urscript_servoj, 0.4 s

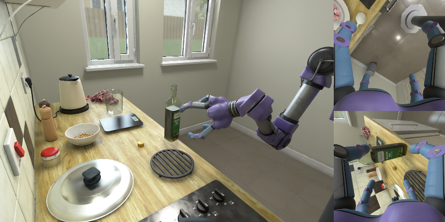R joints 7 10 125 -1 -133 -35, 489 -513 155, 20 -84 -50, 60 51 -61, 135, tips 0 -77 179, 77 0 179, 0 77 179, -77 0 179. L joints 24 147 122 -63 105 -106, 329 363 449, 0 0 -100, 0 -100 0, 195, tips 0 110 179, 110 0 179, 0 -110 179, -110 0 179. Camera 996 22 494, -51 -76 -39, -84 54 4
servoj([0.1215, 0.1769, 2.1831, -0.0087, -2.3293, -0.6137]) # right
rq_move(79) # right
set_thumb([0.000, -0.077, 0.179]) # right
set_index([0.077, 0.000, 0.179]) # right
set_middle([0.000, 0.077, 0.179]) # right
set_ring([-0.077, 0.000, 0.179]) # right
servoj([0.4223, 2.5587, 2.1259, -1.1065, 1.8369, -1.8558]) # left
rq_move(0) # left
set_thumb([0.000, 0.110, 0.179]) # left
set_index([0.110, 0.000, 0.179]) # left
set_middle([0.000, -0.110, 0.179]) # left
set_ring([-0.110, 0.000, 0.179]) # left

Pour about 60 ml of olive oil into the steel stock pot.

servoj([0.0873, 0.2747, 2.1403, 0.0152, -2.2694, -0.5598]) # right
rq_move(86) # right
set_thumb([0.000, -0.075, 0.179]) # right
set_index([0.075, 0.000, 0.179]) # right
set_middle([0.000, 0.075, 0.179]) # right
set_ring([-0.075, 0.000, 0.179]) # right
